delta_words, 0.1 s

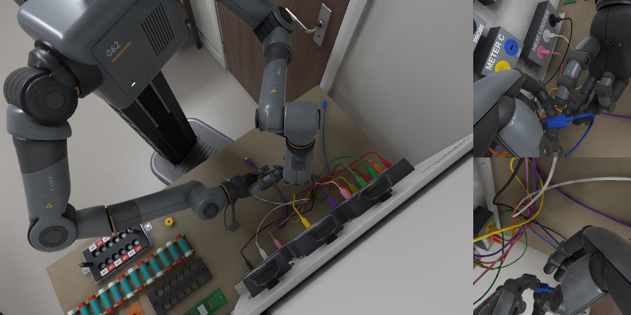R 59 767 215, 85 -35 38, 26 92 28, 24, tips 17 26 124, 25 67 125, 6 67 125, -13 40 67. L 94 761 223, 10 96 26, 4 -27 96, 4, tips 17 -30 108, 25 -57 109, 6 -45 63, -14 -43 56. Base. Camera 911, -7 94 33, 100 8 0

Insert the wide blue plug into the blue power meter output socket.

R right 11 up 4 away 8 tipaway 0 close 1t500500500i500500500m500501500r500500500 L right 0 close 4t501496499i500505497m500500500r500500500 B500500500
